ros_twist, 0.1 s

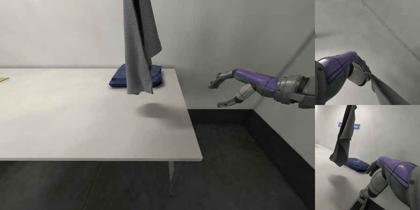R 501 -199 967, 34 48 -81, 84 24 49, 54, tips 15 13 124, 21 81 125, 4 81 126, -13 81 122. L 616 71 1319, 67 -47 -58, -47 33 -82, 0, tips 14 -44 121, 21 -57 125, 4 -57 125, -13 -53 122. Base. Head 0 40. Camera 210 0 1167, 76 0 -64, 0 -100 0

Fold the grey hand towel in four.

right_twist: {linear: {x: 0.041, y: 0.056, z: 0.029}, angular: {x: 0.54, y: 0.04, z: -0.50}}
right_gripper: {position: 0.048}
right_thumb: {thumb_x: 0.000, thumb_y: 0.000, thumb_z: 0.000}
right_index: {index_x: 0.000, index_y: -0.010, index_z: 0.000}
right_middle: {middle_x: 0.000, middle_y: -0.012, middle_z: 0.000}
right_ring: {ring_x: 0.000, ring_y: -0.011, ring_z: 0.000}
left_twist: {linear: {x: 0.035, y: -0.007, z: -0.003}, angular: {x: 0.00, y: 0.00, z: 0.00}}
left_gripper: {position: 0.000}
left_thumb: {thumb_x: 0.000, thumb_y: 0.000, thumb_z: 0.000}
left_index: {index_x: 0.000, index_y: 0.000, index_z: 0.000}
left_middle: {middle_x: 0.000, middle_y: 0.000, middle_z: 0.000}
left_ring: {ring_x: 0.000, ring_y: 0.000, ring_z: 0.000}
cmd_vel: {linear: {x: 0.000, y: 0.000}, angular: {z: 0.00}}
head: {pan: 0.00, tilt: 0.00}
